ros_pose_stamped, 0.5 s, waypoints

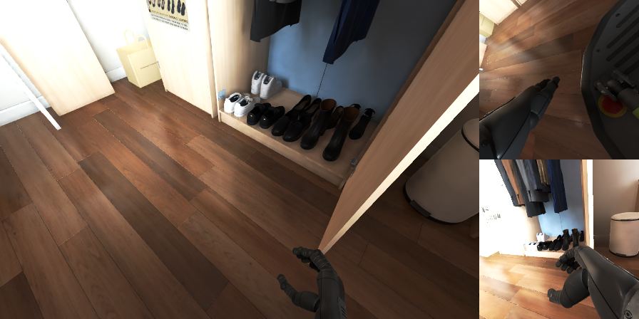R 466 -112 419, 61 49 -62, 74 -63 23, 47, tips 15 16 124, 21 78 125, 4 78 125, -12 78 122, -27 81 109. L 113 285 170, -33 12 -94, -94 1 34, 30, tips 55 -104 75, 27 -144 97, 5 -154 102, -18 -145 97, -40 -123 85. Base. Head 0 18. Camera 343 -1 903, 66 0 -75, 0 -100 0
right_pose: {position: {x: 0.4660, y: -0.1119, z: 0.4193}, orientation: {x: -0.794, y: -0.421, z: -0.431, w: 0.083}}
right_gripper: {position: 0.0474}
right_thumb: {thumb_x: 0.0147, thumb_y: 0.0157, thumb_z: 0.1242}
right_index: {index_x: 0.0211, index_y: 0.0780, index_z: 0.1255}
right_middle: {middle_x: 0.0038, middle_y: 0.0783, middle_z: 0.1252}
right_ring: {ring_x: -0.0122, ring_y: 0.0784, ring_z: 0.1218}
right_little: {little_x: -0.0275, little_y: 0.0805, little_z: 0.1093}
left_pose: {position: {x: 0.1128, y: 0.2850, z: 0.1701}, orientation: {x: 0.685, y: -0.706, z: -0.163, w: 0.077}}
left_gripper: {position: 0.0300}
left_thumb: {thumb_x: 0.0554, thumb_y: -0.1038, thumb_z: 0.0747}
left_index: {index_x: 0.0270, index_y: -0.1436, index_z: 0.0968}
left_middle: {middle_x: 0.0045, middle_y: -0.1538, middle_z: 0.1015}
left_ring: {ring_x: -0.0179, ring_y: -0.1447, ring_z: 0.0969}
left_little: {little_x: -0.0395, little_y: -0.1226, little_z: 0.0847}
base: {forward: 0.0000, left: 0.0000, turn_left: 0.000}
head: {pan: -0.002, tilt: 0.316}

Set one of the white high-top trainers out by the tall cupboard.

right_pose: {position: {x: 0.4665, y: -0.1114, z: 0.4188}, orientation: {x: -0.794, y: -0.421, z: -0.430, w: 0.083}}
right_gripper: {position: 0.0476}
right_thumb: {thumb_x: 0.0148, thumb_y: 0.0155, thumb_z: 0.1243}
right_index: {index_x: 0.0211, index_y: 0.0782, index_z: 0.1255}
right_middle: {middle_x: 0.0038, middle_y: 0.0779, middle_z: 0.1252}
right_ring: {ring_x: -0.0122, ring_y: 0.0786, ring_z: 0.1218}
right_little: {little_x: -0.0274, little_y: 0.0803, little_z: 0.1093}
left_pose: {position: {x: 0.1130, y: 0.2852, z: 0.1697}, orientation: {x: 0.685, y: -0.706, z: -0.163, w: 0.078}}
left_thumb: {thumb_x: 0.0555, thumb_y: -0.1042, thumb_z: 0.0750}
left_index: {index_x: 0.0269, index_y: -0.1436, index_z: 0.0968}
left_middle: {middle_x: 0.0039, middle_y: -0.1531, middle_z: 0.1020}
left_ring: {ring_x: -0.0182, ring_y: -0.1455, ring_z: 0.0971}
base: {forward: 0.0934, left: 0.1290, turn_left: 0.093}
